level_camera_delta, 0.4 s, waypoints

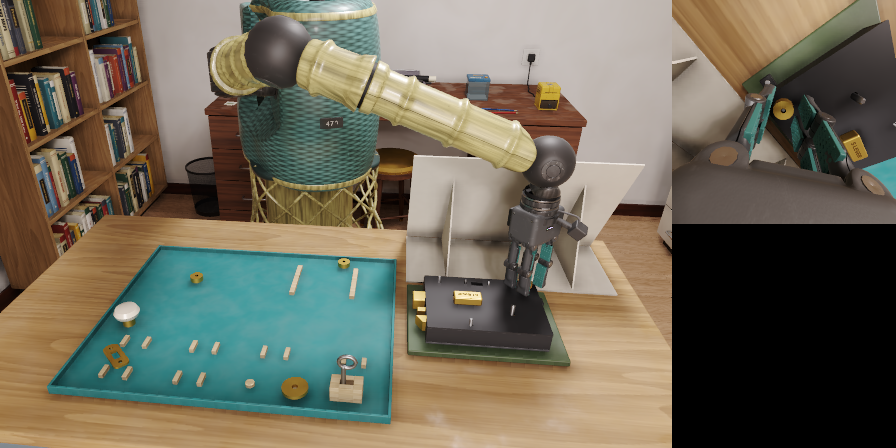R 351 567 837, 0 100 0, -83 0 -56, 33. Base. Camera 641, 0 48 88, 100 0 0

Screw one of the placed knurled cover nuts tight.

R501500500500407500500 B501500500
